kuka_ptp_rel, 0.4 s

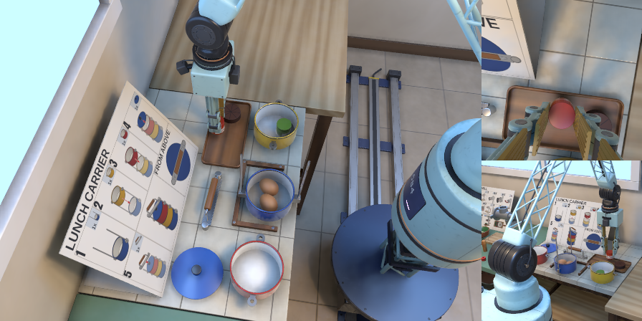R joints 8 38 117 0 24 -8, 699 -100 918, 1 0 -100, -1 -100 0, 40. Torso joints 156. Camera 542 559 1836, 7 -50 -86, -99 -15 1

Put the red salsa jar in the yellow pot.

PTP_REL {A1 1.38, A2 -5.26, A3 3.90, A4 0.05, A5 1.41, A6 -1.42}
GRIP(31.9)
